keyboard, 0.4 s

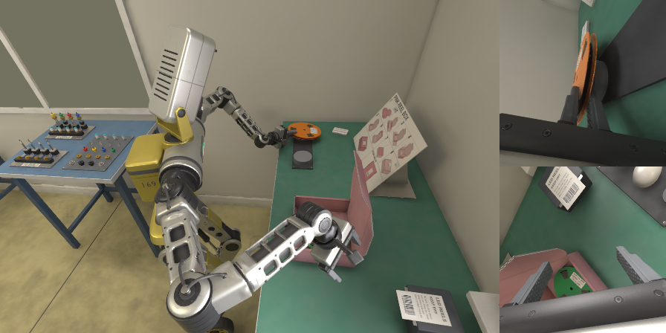R 200 653 375, 48 88 3, -61 36 -71, 100. L 171 805 1197, 83 22 52, -19 98 -12, 13. Base. Camera 858, -5 64 76, 100 8 0

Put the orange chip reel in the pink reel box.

L> r25 x5
